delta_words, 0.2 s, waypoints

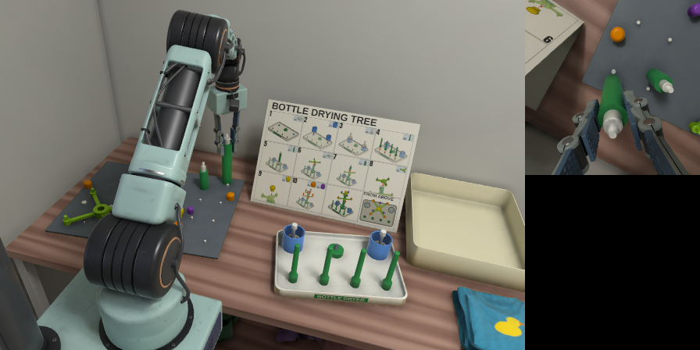R -71 609 1020, 0 100 -1, -85 0 -53, 28. Base. Camera 747, 3 57 82, 100 -5 0

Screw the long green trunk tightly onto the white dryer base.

R up 8 close 28 B500500500
